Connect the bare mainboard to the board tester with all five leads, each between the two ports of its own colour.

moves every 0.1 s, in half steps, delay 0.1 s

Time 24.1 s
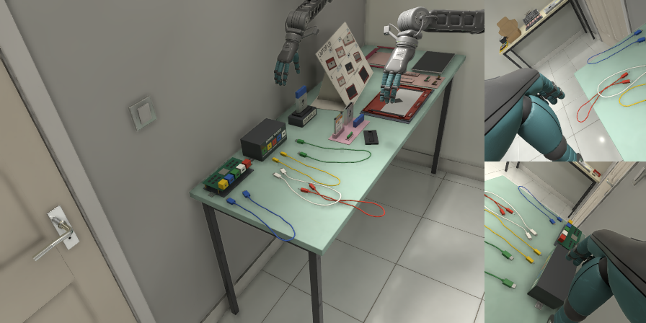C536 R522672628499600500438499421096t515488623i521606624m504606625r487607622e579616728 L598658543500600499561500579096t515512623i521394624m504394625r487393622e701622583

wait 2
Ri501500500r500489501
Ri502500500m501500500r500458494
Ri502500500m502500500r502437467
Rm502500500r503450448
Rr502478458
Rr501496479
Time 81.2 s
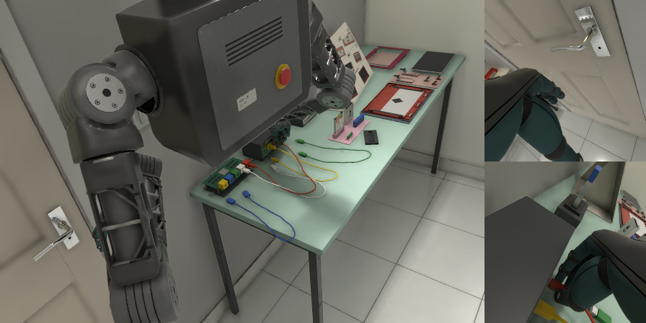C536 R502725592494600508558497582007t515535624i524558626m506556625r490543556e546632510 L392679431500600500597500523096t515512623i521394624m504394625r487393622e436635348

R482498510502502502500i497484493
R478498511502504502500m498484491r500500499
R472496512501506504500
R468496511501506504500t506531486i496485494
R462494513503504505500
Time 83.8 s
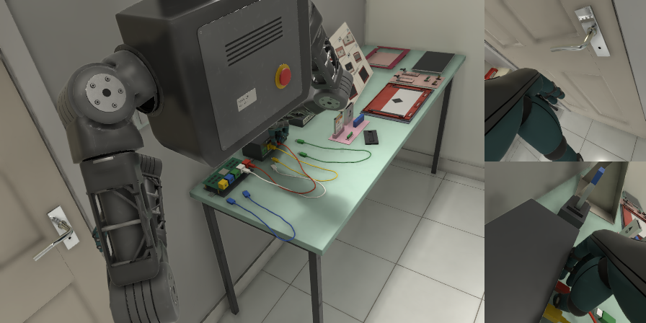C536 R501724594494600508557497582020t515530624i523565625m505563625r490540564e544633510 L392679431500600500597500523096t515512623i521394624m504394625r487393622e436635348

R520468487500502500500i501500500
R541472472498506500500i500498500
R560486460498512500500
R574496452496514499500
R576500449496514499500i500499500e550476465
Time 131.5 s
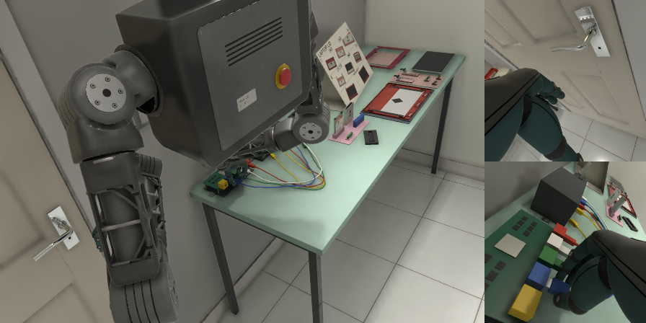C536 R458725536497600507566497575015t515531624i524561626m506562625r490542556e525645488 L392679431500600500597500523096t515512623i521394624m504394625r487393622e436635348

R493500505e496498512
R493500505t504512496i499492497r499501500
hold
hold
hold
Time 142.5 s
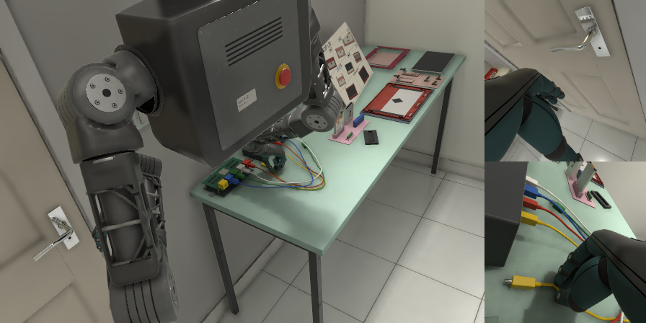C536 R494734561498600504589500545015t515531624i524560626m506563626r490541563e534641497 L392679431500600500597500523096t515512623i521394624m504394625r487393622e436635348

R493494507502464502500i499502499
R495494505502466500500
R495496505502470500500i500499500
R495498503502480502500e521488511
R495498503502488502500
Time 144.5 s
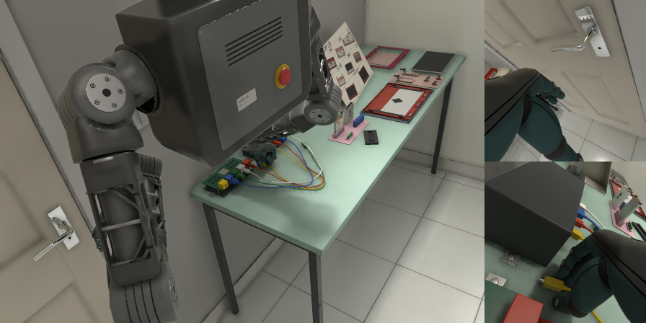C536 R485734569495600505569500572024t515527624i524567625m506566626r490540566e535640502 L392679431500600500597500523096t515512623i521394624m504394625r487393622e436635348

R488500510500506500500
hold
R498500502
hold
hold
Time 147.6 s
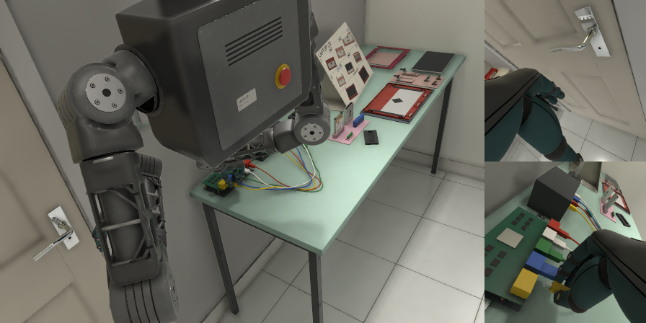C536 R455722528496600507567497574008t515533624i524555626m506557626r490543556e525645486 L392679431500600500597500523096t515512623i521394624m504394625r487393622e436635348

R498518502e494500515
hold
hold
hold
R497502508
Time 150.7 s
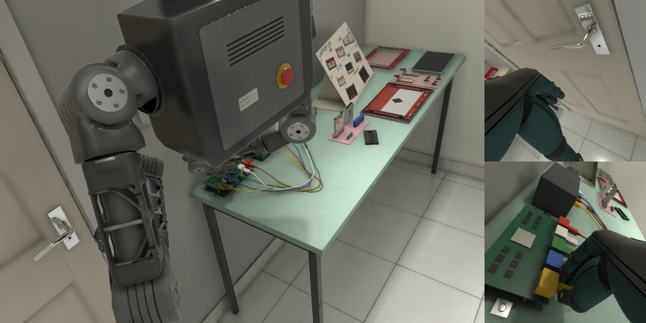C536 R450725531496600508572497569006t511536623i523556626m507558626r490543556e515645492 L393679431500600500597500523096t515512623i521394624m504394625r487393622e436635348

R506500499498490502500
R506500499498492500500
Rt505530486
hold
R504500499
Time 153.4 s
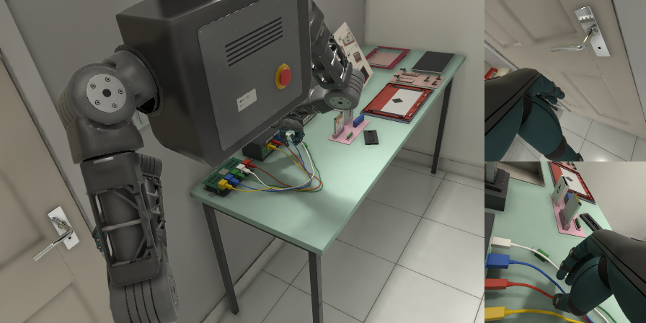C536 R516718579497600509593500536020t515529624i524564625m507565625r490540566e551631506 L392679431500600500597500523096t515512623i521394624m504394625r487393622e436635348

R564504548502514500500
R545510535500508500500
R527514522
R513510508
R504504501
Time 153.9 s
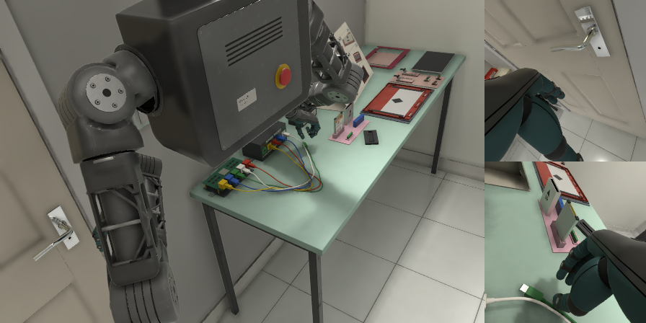C536 R531720591497600509596500526020t515529624i524564625m507565625r490540566e551629511 L392679431500600500597500523096t515512623i521394624m504394625r487393622e436635348

hold
hold
R502502512500504500500t500496500i500504500m499503500
R509508524500506500500
R507524523m500503500
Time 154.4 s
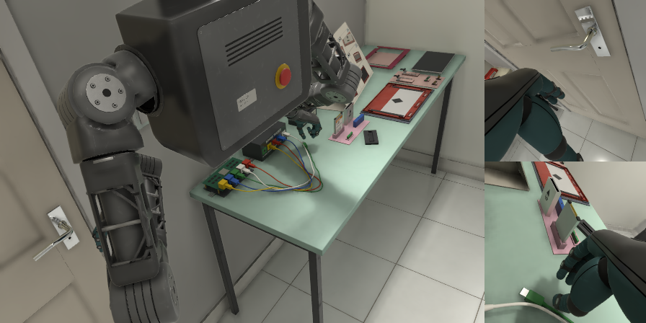C536 R532721593497600510597500525023t515528624i524566625m506566625r490540566e550630512 L392679431500600500597500523096t515512623i521394624m504394625r487393622e436635348

R504540515500504500500
R493540505
R485528504
R482520501
R480518501
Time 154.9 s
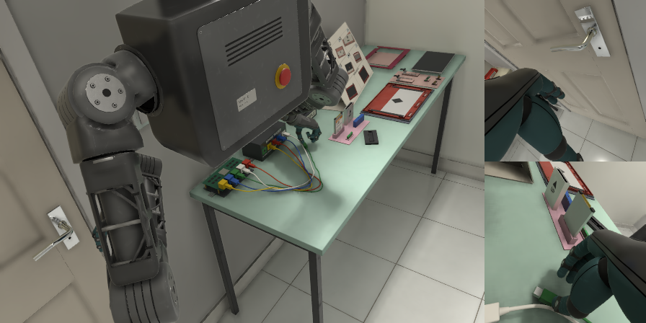C536 R532730596498600509597500522027t515526624i524568625m507568625r490540566e541632516 L392679431500600500597500523096t515512623i521394624m504394625r487393622e436635348

R484520500
R492520501
R498514500
hold
hold
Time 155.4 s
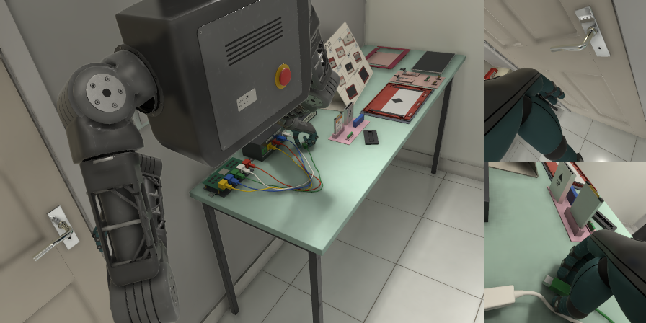C536 R529734596498600510597500522027t515526624i524568625m507568625r490540566e535634517 L392679431500600500597500523096t515512623i521394624m504394625r487393622e436635348

Rt500500501
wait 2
R502504500500498500500t500506500i500495500m500495500
R502506502t500507500
R500504502500498500500i500494500m500495500
Rt500506499i500494500m500495500
Rt500506500i500494500
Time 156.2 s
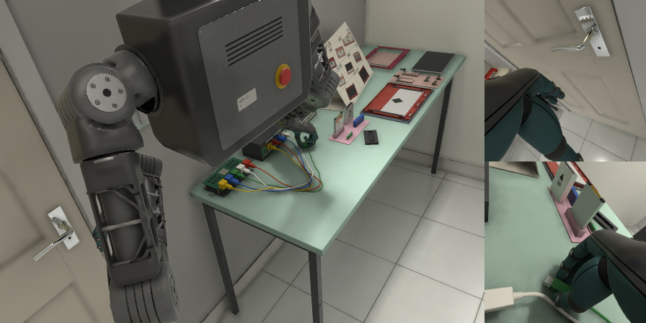C536 R529734597498600510597500523016t515532625i524563626m507563625r490540566e535634517 L392679431500600500597500523096t515512623i521394624m504394625r487393622e436635348

R498502498500500500500t500501500i500499500m500496501
Rt500504499i499497499m500499500
Rt501511497i499493498m499495499r500501499
Rt501516495i499491497m499493497r500500497
Rt501516495i499491497
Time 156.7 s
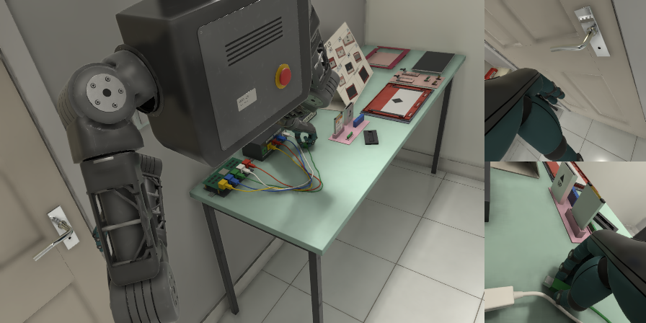C536 R529734597498600510597500524012t515533625i524560626m506560625r490540565e535634517 L392679431500600500597500523096t515512623i521394624m504394625r487393622e436635348

R500494498r500500497
R502480498r500500497
R510458501
R510442499500498500500r500500497e554482492
R499436492500492500500
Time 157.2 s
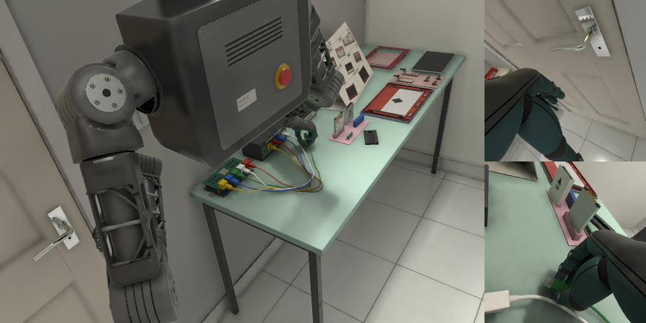C536 R530730596498600510597500524010t514534625i524559626m506560625r490540561e539633516 L392679431500600500597500523096t515512623i521394624m504394625r487393622e436635348

R481442481500484500500r500501497
R458466472500474500500
R440488467500468498500
R432500466500466498500r500501499
R430502465500464500500
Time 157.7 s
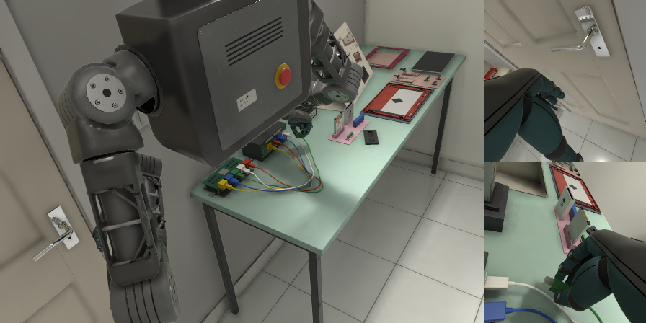C536 R522718591497599510591499541010t514534625i524559626m506560625r490541557e551629511 L392679431500600500597500523096t515512623i521394624m504394625r487393622e436635348

R435502464502464500500e511496494
R435500464502464500500r500501499
R432500466500466500500
R435504464500466500500
R444514471500472500500
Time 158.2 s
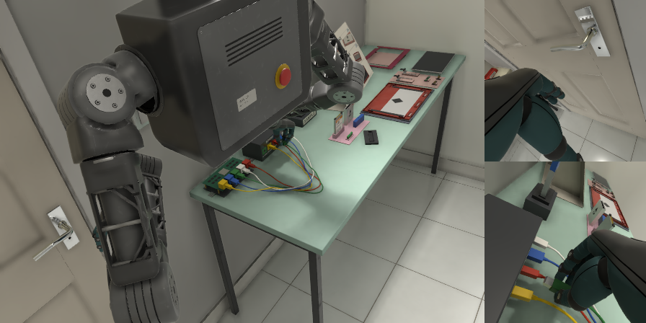C536 R504718581495599509573498568010t514534625i524559626m506560625r490543556e552629509 L392679431500600500597500523096t515512623i521394624m504394625r487393622e436635348

R457526479500480500500
R473530492500488500500
R488528498
R500516502
hold
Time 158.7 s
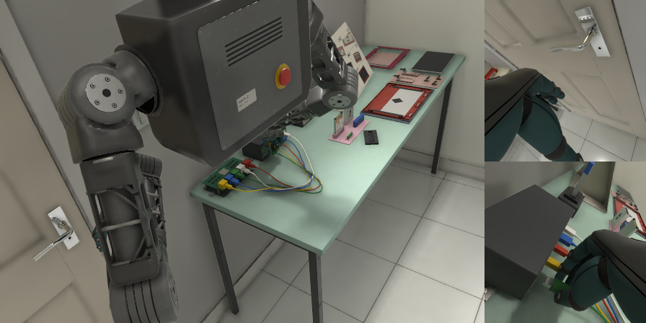C536 R494724576494599508561497580010t514534625i524559626m506560625r490543556e548632508 L392679431500600500597500523096t515512623i521394624m504394625r487393622e436635348

hold
hold
R496502501500502500500
R493502505500506500500
R491502507500506500500
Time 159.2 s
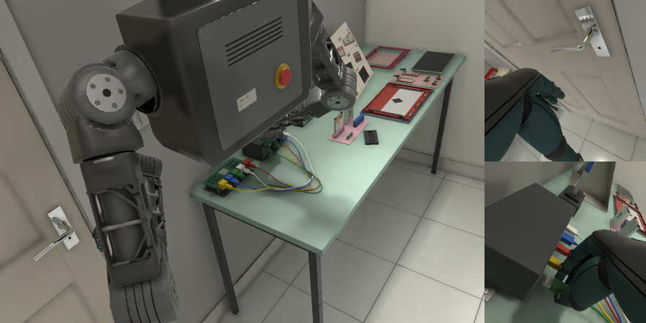C536 R494725577494599508562497579010t514534625i524559626m506560625r490543556e547633508 L392679431500600500597500523096t515512623i521394624m504394625r487393622e436635348

R491500505500506500500e489502508
R493500505
R495500505
R496498501
R496496499
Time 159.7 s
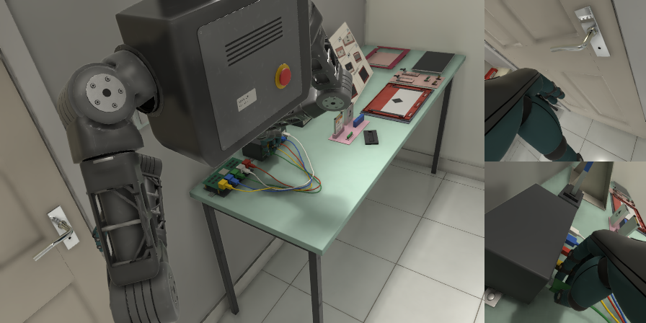C536 R492725578494599509564497577010t514534625i524559626m506560625r490543556e544633509 L392679431500600500597500523096t515512623i521394624m504394625r487393622e436635348

R496496501
R493500503
R493500505
R493500505500502500500
hold
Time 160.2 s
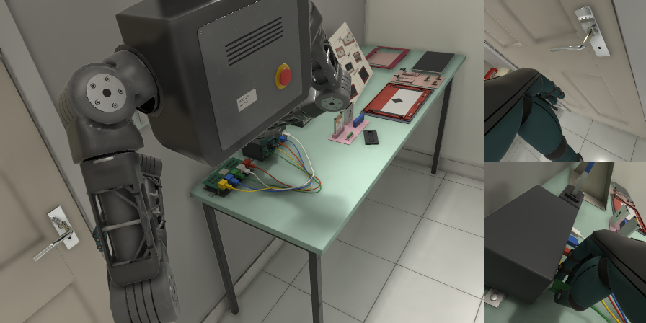C536 R491725579494599509565497576010t514534625i524559626m506560625r490543556e544634510 L392679431500600500597500523096t515512623i521394624m504394625r487393622e436635348

hold
hold
R492500503t503519494i498490497m500492497
R487498508502500502500t504528488i497485495m500487494r500500501
R480498509501502504500t505533484i496482493m499485492
R476498513501504504500t505534484
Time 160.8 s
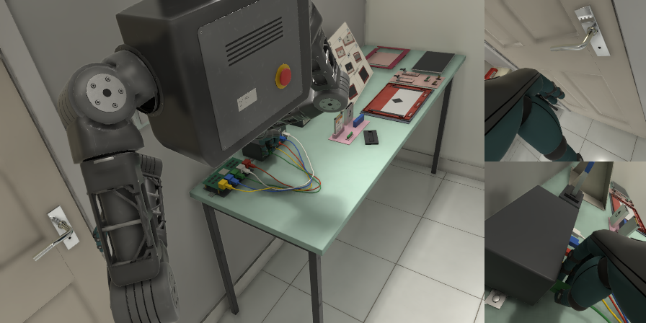C536 R490725579495599509565497576009t514535625i524559626m506559625r490543556e542634510 L392679431500600500597500523096t515512623i521394624m504394625r487393622e436635348

R470496514501504504500m499485492
R470496512501504504500t507532485m500484492r500500499
R463494515503504505500
R457494516503504507500
R457494516
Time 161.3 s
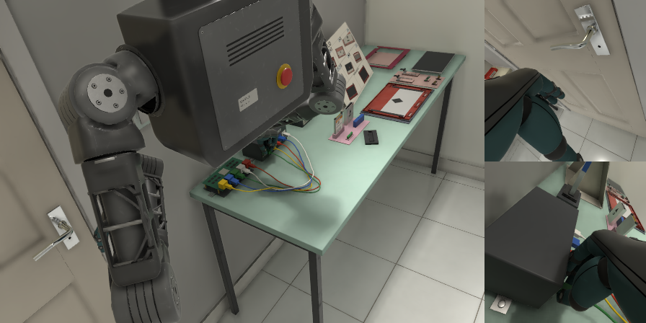C536 R489725580495599510569496572009t511536624i523559626m506561625r490543556e538636510 L393679431500600500597500523096t515512623i521394624m504394625r487393622e436635348

R460494514
R470494510501494506500t508532485
R483496506499488504500
R493498503498486502500
R500500502498488502500
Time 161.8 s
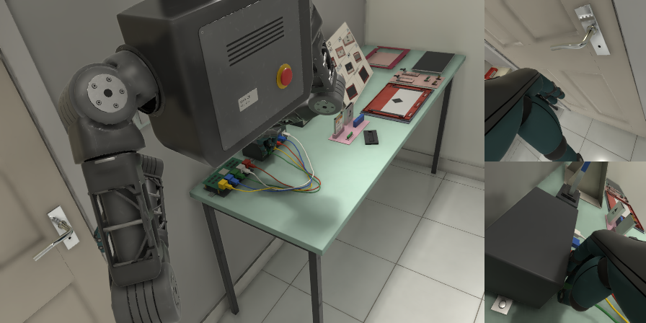C536 R488725580495599510569496573009t511536624i523559626m506561625r490543556e539636510 L393679431500600500597500523096t515512623i521394624m504394625r487393622e437635348

R500500502
hold
Rm499485493
hold
Rt503525490i498486495m499489495
Rt501509497i499495498m500496498
Rt500499500i500501500m500501500
Rt500497500i500503500m500503500
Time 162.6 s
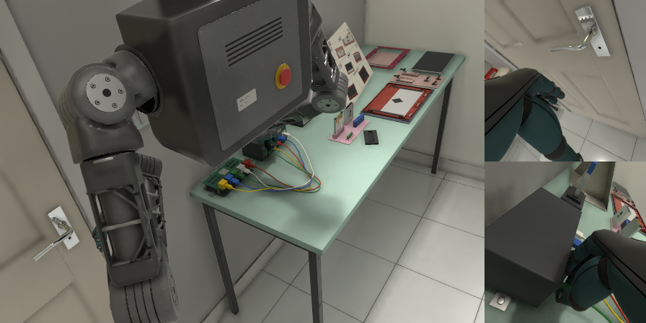C536 R489725580494599509565497576010t513535624i523559626m506560625r490543556e541635510 L392679431500600500597500523096t515512623i521394624m504394625r487393622e437635348

Rt500496500i500505500m500505500
Rt502493500i500507500m500508500r500498505
Rt502495500i501507499m500509500r500497506
Rt502498500r500498508
R502498502m500507501
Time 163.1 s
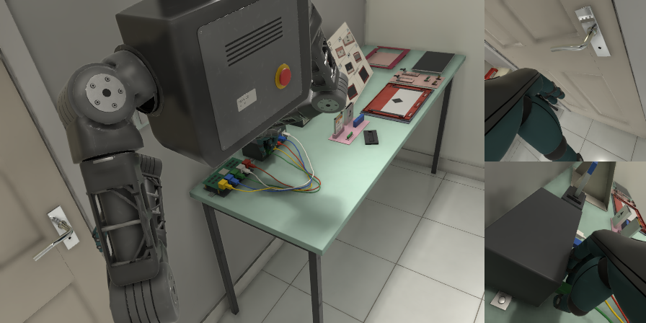C536 R489725580494599509565497576022t514528625i523564625m506565624r490541560e541635510 L392679431500600500597500523096t515512623i521394624m504394625r487393622e436635348

R504490503r500500504
R504480501i501503501
R500468484i501501501
R491460462500498502500m500495501e531486493
R479466438502494502500i500498500m500494500e529492484
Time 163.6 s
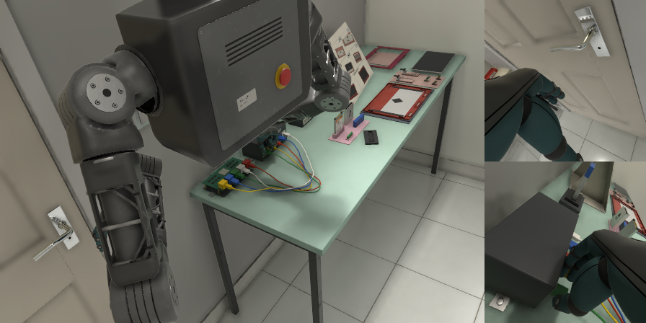C536 R489721578494599509565498576027t515528625i524569626m506572625r490540566e544634509 L392679431500600500597500523096t515512623i521394624m504394625r487393622e437635348

R467474420502494502500i500497500e520500473
R459480407499494504500
R457478407501492504500
R459478409502492502500
R459480409502494502500e499508467
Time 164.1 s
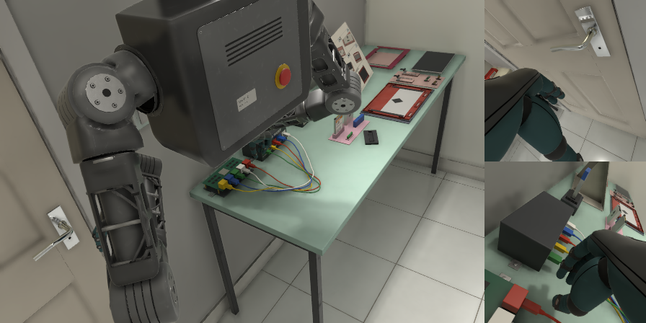C536 R480713557490599509560498580023t515528625i524566626m506566625r490540566e550633502 L392679431500600500597500523096t515512623i521394624m504394625r487393622e436635348

R459480409501494504500e496508471
R461480411499494504500e494510469
R463482420500494502500e492510471
R467484433502494502500
R477488452
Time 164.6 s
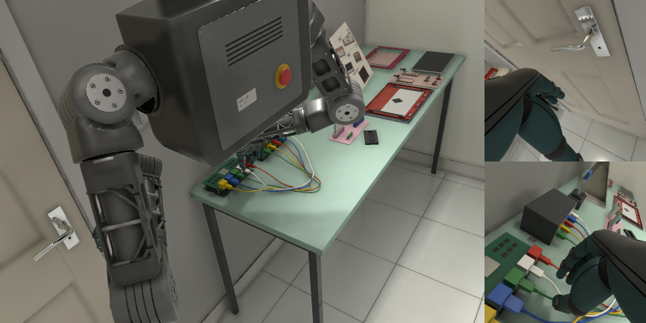C536 R469707533487599510556499583023t515528625i524566626m506566625r490540566e548636493 L392679431500600500597500523096t515512623i521394624m504394625r487393622e436635348

R488492470500498502500
R494496485
hold
hold
hold
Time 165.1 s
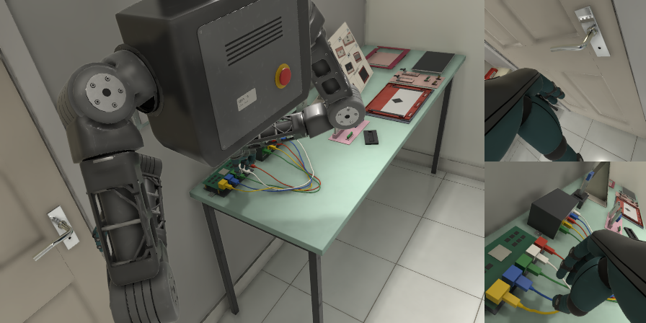C536 R466705526485598510554500584023t515528625i524566626m506566625r490540566e548637490 L392679431500600500597500523096t515512623i521394624m504394625r487393622e437634348

R504496499t500488500i499512500m500511500
R509490493t500481500i499519500m500518500
R514486490m500516500
R518482487
R523476481
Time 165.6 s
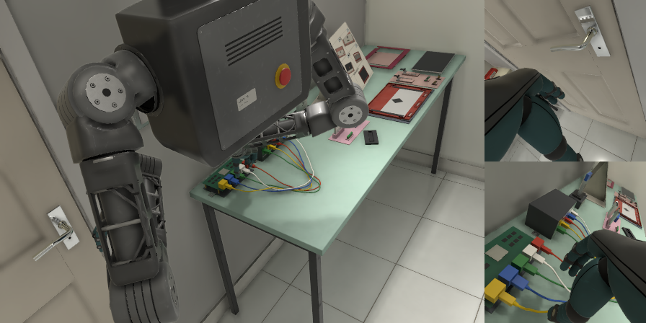C536 R468703524485598510554500584057t515511625i523583626m506583625r490540566e549636489 L392679431500600500597500523096t515512623i521394624m504394625r487393622e436634348

R527472480
R527470480
R525472479e528482502
R523476481
R518482487
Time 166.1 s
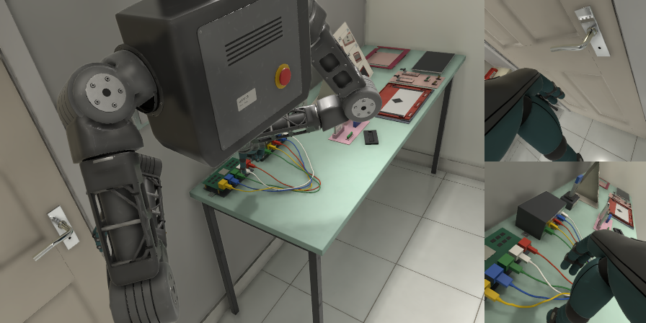C536 R475696519485598510554500584060t515509625i523584626m506584625r490540566e557631488 L392679431500600500597500523096t515512623i521394624m504394625r487393622e436634348

R514488490
R507492493
R505496497
hold
hold
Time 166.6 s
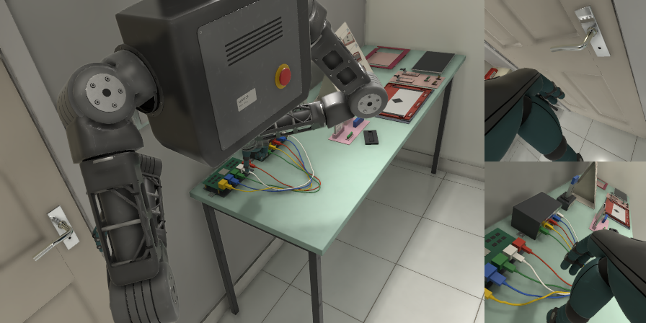C536 R478693517485598510554500584060t515509625i523584626m506584625r490540566e561629487 L392679431500600500597500523096t515512623i521394624m504394625r487393622e436635348

hold
hold
hold
hold
hold
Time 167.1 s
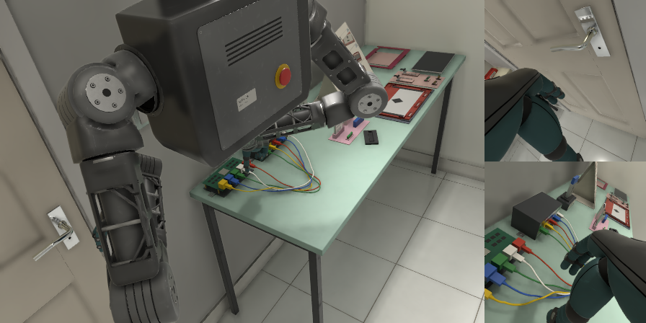C536 R478693517485598510554500584060t515509625i523584626m506584625r490540566e561629487 L392679431500600500597500523096t515512623i521394624m504394625r487393622e436635348

hold
hold
hold
hold
hold
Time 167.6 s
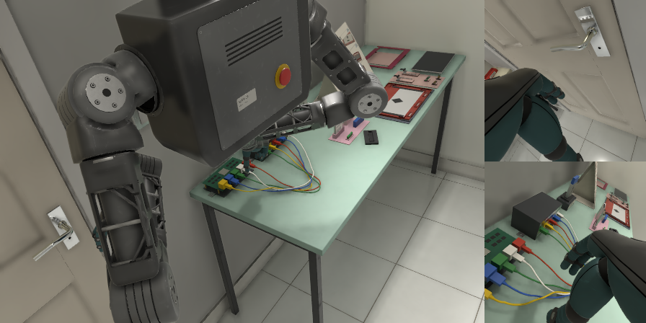C536 R478693517485598510554500584060t515509625i523584626m506584625r490540566e561629487 L392679431500600500597500523096t515512623i521394624m504394625r487393622e436635348

done
